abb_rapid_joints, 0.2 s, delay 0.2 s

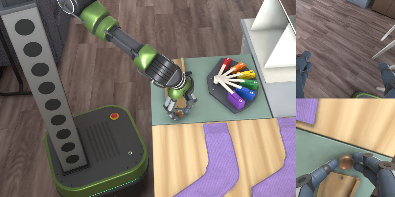R joints 56 -11 80 41 -55 100, 293 -439 801, -4 0 -100, -100 -8 4, 28, tips 0 -23 145, 12 22 147, -12 22 147. L joints 75 -20 108 54 -110 17, 311 420 991, 69 13 -71, 18 -98 0, 126, tips 0 75 145, 12 -74 147, -12 -74 147. Torso joints 819. Base. Camera -58 -1256 1780, 20 67 -71, 93 -35 -7
T_ROB_R: MoveAbsJ [56.1,-11.3,80.0,40.7,-55.4,99.7], vmax, fine, tool0;
T_ROB_R: g_MoveTo 28.0;
T_ROB_R: Set_thumb [0.0,-23.2,145.4];
T_ROB_R: Set_index [11.5,21.7,146.9];
T_ROB_R: Set_middle [-11.5,22.2,146.6];
T_ROB_L: MoveAbsJ [75.4,-19.9,108.4,53.9,-110.0,17.3], vmax, fine, tool0;
T_ROB_L: g_MoveTo 126.1;
T_ROB_L: Set_thumb [0.0,75.2,145.4];
T_ROB_L: Set_index [11.5,-74.1,146.5];
T_ROB_L: Set_middle [-11.5,-74.1,146.5];
Set_torso [819.4];
Set_base [0.0,0.0,0.0];

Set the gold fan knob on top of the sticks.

T_ROB_R: g_MoveTo 6.8;
T_ROB_R: Set_thumb [0.0,-16.0,144.4];
T_ROB_R: Set_index [11.5,15.4,146.0];
T_ROB_R: Set_middle [-11.5,16.8,145.6];
Set_base [-0.1,0.0,0.0];
